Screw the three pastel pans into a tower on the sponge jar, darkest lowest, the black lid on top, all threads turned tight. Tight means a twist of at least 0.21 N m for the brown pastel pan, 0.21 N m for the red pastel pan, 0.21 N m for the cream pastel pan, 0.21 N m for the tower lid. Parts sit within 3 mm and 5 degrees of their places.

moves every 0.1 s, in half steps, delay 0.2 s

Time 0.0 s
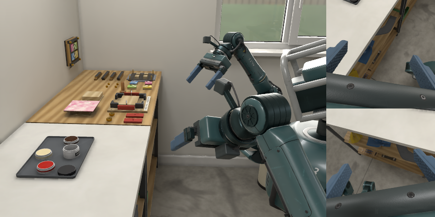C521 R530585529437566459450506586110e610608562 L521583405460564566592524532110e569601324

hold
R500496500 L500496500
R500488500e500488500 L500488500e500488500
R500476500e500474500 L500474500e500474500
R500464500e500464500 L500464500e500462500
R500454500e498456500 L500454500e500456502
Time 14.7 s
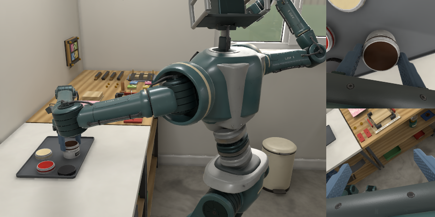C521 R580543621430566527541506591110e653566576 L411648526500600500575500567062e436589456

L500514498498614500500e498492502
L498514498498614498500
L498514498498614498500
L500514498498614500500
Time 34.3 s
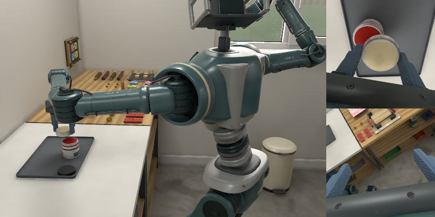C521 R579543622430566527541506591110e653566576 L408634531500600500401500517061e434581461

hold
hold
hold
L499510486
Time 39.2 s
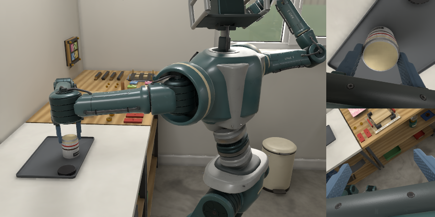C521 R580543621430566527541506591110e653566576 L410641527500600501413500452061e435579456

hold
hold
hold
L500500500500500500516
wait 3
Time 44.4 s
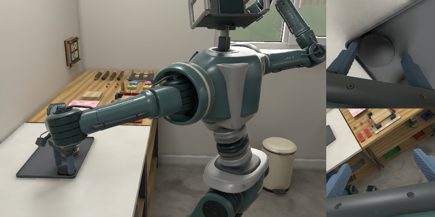C521 R579543621430566527541506591110e653566576 L412655498500600500427500568077e441584432

hold
L500504498500500500477
hold
hold
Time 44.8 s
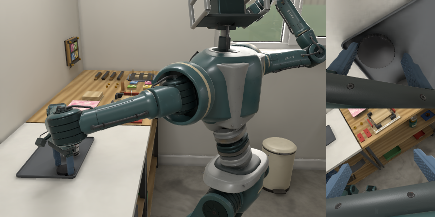C521 R580543621430566527541506591110e653566576 L412656499500600500427500568077e441584432

hold
hold
hold
L500504500
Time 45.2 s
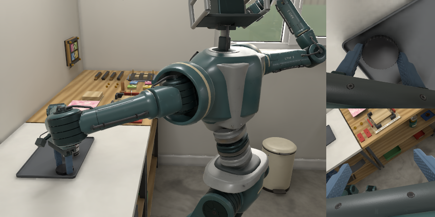C521 R580543621430566527541506591110e653566576 L412656498500600500427500568061e441584432

L500504500500500500490
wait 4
L500488500
L500470500500496500500
L500450504500488500500
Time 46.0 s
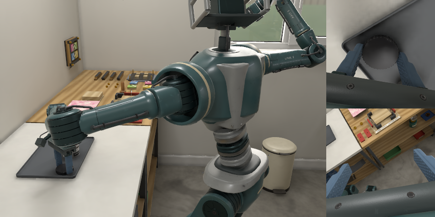C521 R580543621430566527541506591110e653566576 L412656498500600500427500568061e442584432

L499436508500480500500
L498428516500472500500
L499426526500468500500
L499434544498466500500
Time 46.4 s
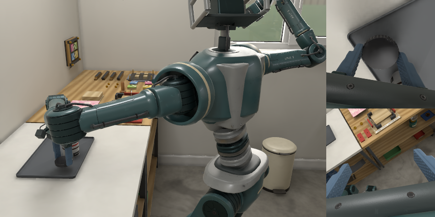C521 R579543621430566527541506591110e653566576 L412642500500600501418500557061e441580432

L498448560498466500500
L496470574500466500500e476486570
L495488582502466500500
L497498584500466500500
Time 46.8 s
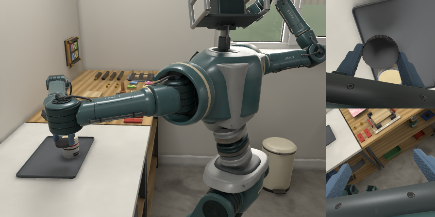C521 R579543621430566527541506591110e653566576 L411631512500600500406500534061e437577443

L497504580500468502500
L497504564500472502500
L499504544502478500500
L500502522502488500500
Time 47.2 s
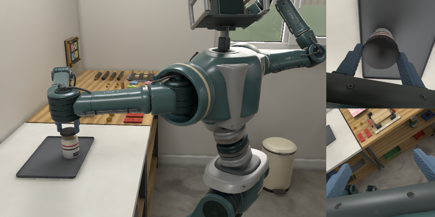C521 R579543622430566527541506591110e653566576 L411631528500600499401500513061e434578459

hold
hold
L500510484
L499520472
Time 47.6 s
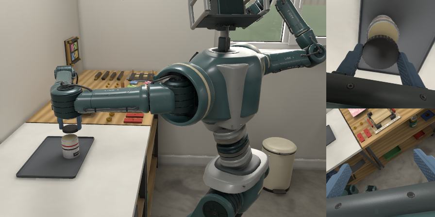C521 R579543621430566527541506591110e653566576 L410631532500600500400500505061e434578461

L499522474
L500520484
L501514494
L498508500
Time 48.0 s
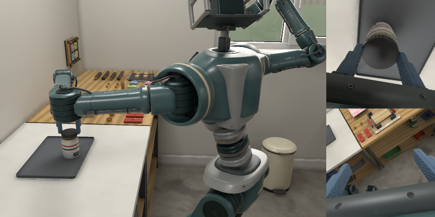C521 R579543621430566527541506591110e653566576 L410636527500600500400500506061e435580456

L498506500
L500506500
L500506500
L500508500
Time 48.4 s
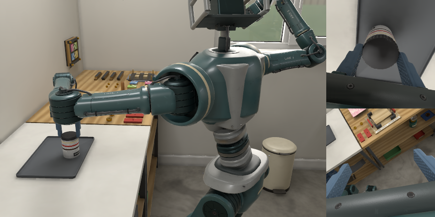C521 R579543621430566527541506591110e653566576 L410637527500600500400500506061e435580456

L500512500
L500516500500502500500
L500518500500516500500
L500518500500536500500
L500518500498560500500
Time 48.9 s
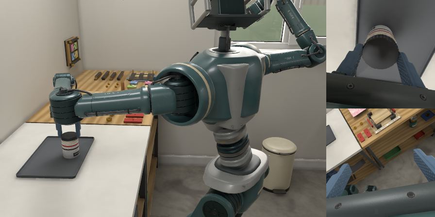C521 R580543621430566527541506591110e653566576 L410637527500600500401500514061e435580456

L500518500498582500500
L500518498500598498500
L502518498500604498500
L502518498498582500500
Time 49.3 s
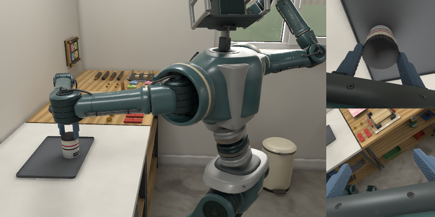C521 R580543621430566527541506591110e653567576 L410637527500600501428499569061e435580456

L502518498498554500500
L502518498498540498500
L500518498498538498500
L502518498498540498500
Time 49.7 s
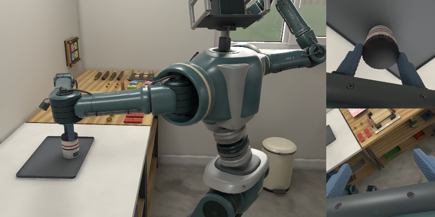C521 R580543621430566527541506591110e653567576 L410637527499600500458499591061e435580456

L502518498498544498500
L502518498498570498500e500498500
L502518498498598498500e500496500
L502518498498610498500
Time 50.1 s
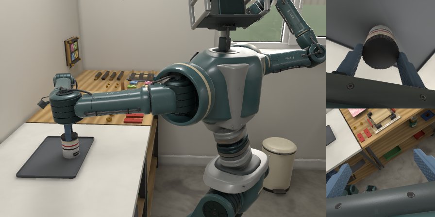C521 R580543621430566527541506591110e653566576 L410637527499600500495500600061e435579457

L502518498498612498500
L500518496498614498500
L500518496498614498500
L500518496498614498500
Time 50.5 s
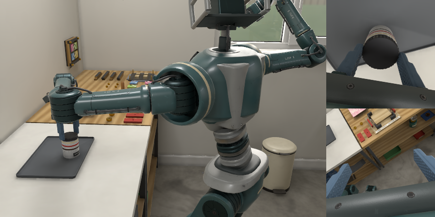C521 R580543621430566527541506591110e653566576 L410637527499600501570500572061e435579456

L500518496496608498500
L500518496496582498500
L500518496498554500500
L500518496498542500500
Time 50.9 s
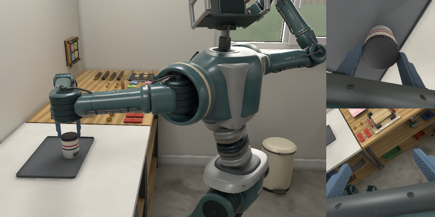C521 R580543621430566527541506591110e653566576 L410637527500600501600500506061e435579456

L500518496498540498500
L500518496496538498500
L500518496496542500500
L500518496498570500500
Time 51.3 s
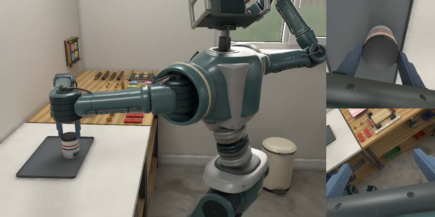C521 R580543621430566527541506591110e653566576 L410637527500600501596501473061e435579456

L498518496498598498500
L498518496496610498500
L500518496496606500500e500496500
L500518496498582500500
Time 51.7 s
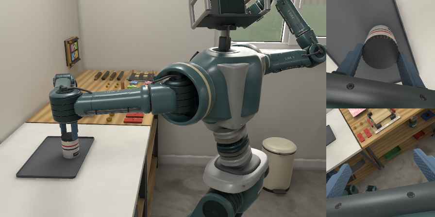C521 R580543621430566527541506591110e653566576 L410637527500600501564501423061e435579456

L498518496498554498500
L498518498498540498500
L498518498498538500500
L500518498498540500500
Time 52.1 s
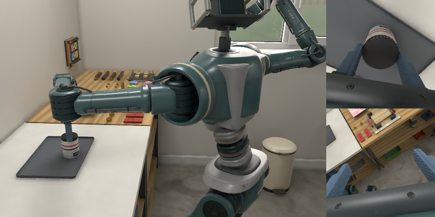C521 R580543621430566527541506591110e653566576 L410637527500600501522501402061e434578456

L500518498498544500500
L498518498498570500500
L498518498498596500500
L498516498498610500500
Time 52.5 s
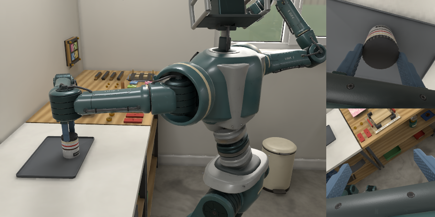C521 R580543621430566527541506591110e653566576 L410637527500600501475501403061e434578456

L500514498498606500500
L500514498498574500500
L500512498498540500500
L500512498498524500500
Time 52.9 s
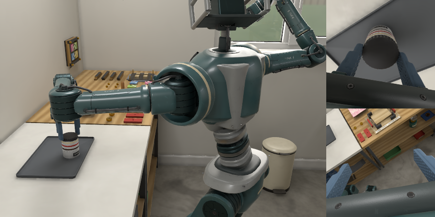C521 R580543621430566527541506591110e653566576 L410638527500600501424500435061e434578456

L500510498498520500500
L500510498498520500500
L498510498498518500500
L498510498498512500500
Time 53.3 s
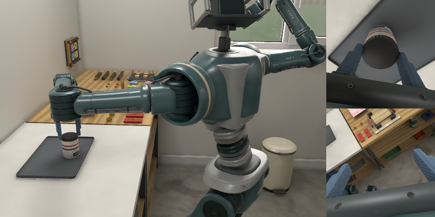C521 R580543621430566527541506591110e653566576 L410638527500600501414500449061e434578456

hold
hold
R483508494500496500500 L500498498498500500500
R465518486500494502500 L500488498498494500500
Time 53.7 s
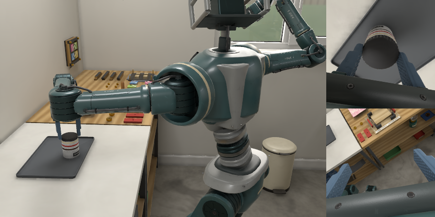C521 R579543621430566527541506591110e653566576 L410638527500600501412500452061e434578456

R444526478500490504500 L498480500500474500500
R428528476499484506496 L500474502500450500500
R407518490501478506500 L500482500500430500500e500488498
R391504506501474506500 L500490500500418502500e500492496
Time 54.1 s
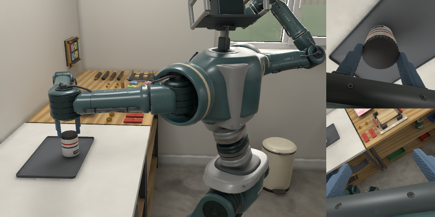C521 R568548617426564521533507594106e652568579 L410634527500600500423500436061e434577456

R382506512499474506500 L500496500500414502500e500494496
R380512511499478508497 L500498500500412500500
R383518508501482508500 L500498500502412500500
R385524504501484506500 L500500500502414500500
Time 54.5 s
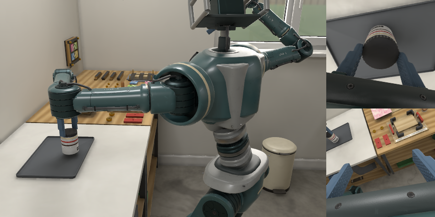C521 R543550619421561507515508599103e643564598 L410633527500600500476500403061e434575456

R387532500502486504500 L500500500500414500500
R388538498502486504500 L500500500500412500500
R388544492499488506500 L500500500500412502500
R391548484499490506497 L500500500500412502500
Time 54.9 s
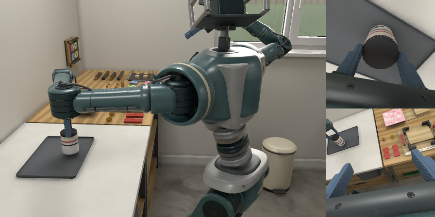C521 R518557618419558498503508600103e626567618 L410633527500600500540500408061e434576456

R396552477502490504500e402548554 L500498500500412500500
R400556471502488504500e405546538 L500498500500414500500
R407560464502488504500e415544527 L500500500500414502500e502496500
R410566458500490504500 L500500500500412502500
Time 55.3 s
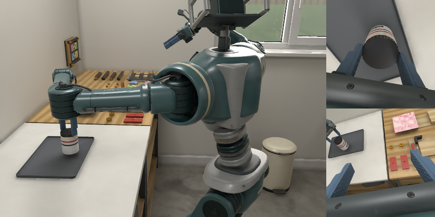C521 R495568613417555490494508599100e603578630 L410633527500600500588500452061e434576456

R417566451500490504500 L500498500502412500500
R423570446500490504497 L500500498502412500500
R428572440500488504500 L500500500500414502500
R435574433500488504500 L502500500500414502500
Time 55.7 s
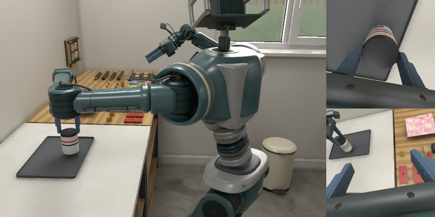C521 R475585600417553482484508598097e586588633 L410633527500600500597500524061e434576456

R442574425502488504500 L502498500500412500500
R450572418502486504497 L500498500500412500500e500494500
R457570413500484504500 L500500500500412500500
R461568411500482504500 L500500500500412502500
